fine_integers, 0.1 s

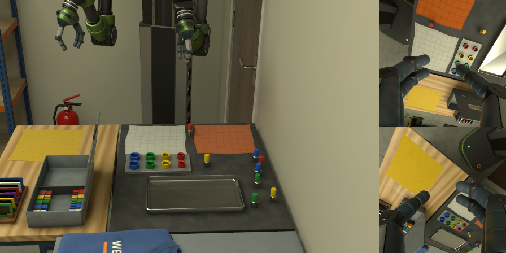R 441 -241 1197, 0 0 -100, -86 51 0, 40, tips 0 -29 145, 12 28 146, -12 28 146. L 444 239 1197, 0 0 -100, 87 49 0, 40, tips 0 29 145, 12 -28 147, -12 -28 147. Base. Camera 2241 685 1868, -86 -20 -46, -24 97 2
44062,-24108,119738,15625,-27252,14,3984,0,-2911,14537,1151,2782,14634,-1152,2783,14634,44351,23880,119699,15820,27117,-46,3969,0,2904,14550,1152,-2774,14659,-1151,-2775,14659,0,0,0

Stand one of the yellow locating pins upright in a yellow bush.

44069,-24172,119722,15624,-27251,8,3970,0,-2863,14565,1152,2763,14621,-1151,2764,14621,44358,23816,119709,15827,27128,-11,4001,0,2945,14511,1151,-2811,14666,-1152,-2811,14666,737,3228,-419
